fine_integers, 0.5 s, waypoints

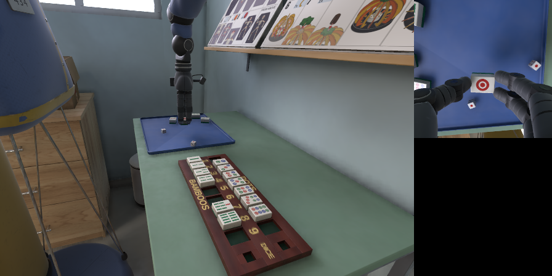R 535 141 880, 0 1 -100, -9 -100 -1, 36, tips 0 -30 177, 15 28 178, -15 29 178. Camera 405 -655 1141, 25 88 -40, 96 -26 3
53523,14062,88020,-31298,1444,-70,3612,0,-3037,17651,1517,2783,17816,-1517,2868,17807

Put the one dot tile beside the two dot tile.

56067,3732,87980,-29654,10336,-74,2128,0,-2517,17510,1517,2350,17695,-1517,2562,17705
